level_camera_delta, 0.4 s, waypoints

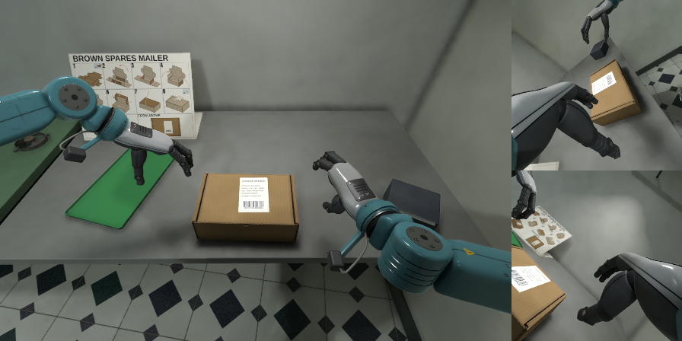R 142 389 348, -15 76 63, -18 -65 74, 68, tips 15 5 124, 21 89 125, 4 88 125. L -207 401 391, -1 100 0, -95 -1 -31, 88, tips 15 5 125, 21 -98 125, 4 -98 125. Base. Head 0 45. Camera 1380, 0 70 71, 100 0 0

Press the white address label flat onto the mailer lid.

R500501500500500500501t500499500i500500500m500500500 L494498501501499499501t500500500m500500500 B500500500 E501500
